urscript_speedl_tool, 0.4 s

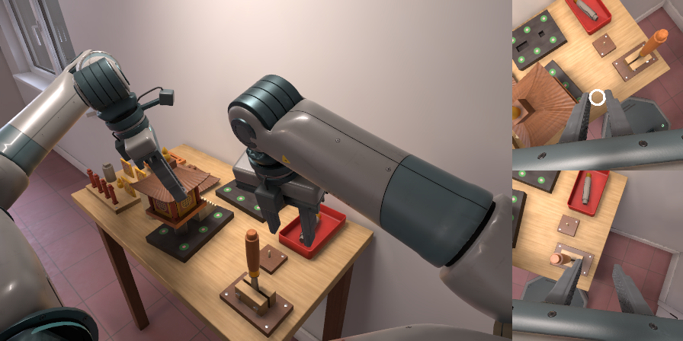R 47 390 422, 16 95 27, 86 0 -51, 55. L -183 401 569, 31 94 12, 37 0 -93, 26. Camera 660, -2 53 85, 100 4 0

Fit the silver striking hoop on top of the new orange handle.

speedl(in_tool([0.003, 0.221, -0.015, -0.09, -0.02, 0.29]), a=5) # right
rq_move(146) # right
speedl(in_tool([0.109, 0.160, 0.035, 0.00, 0.00, 0.00]), a=5) # left
rq_move(255) # left
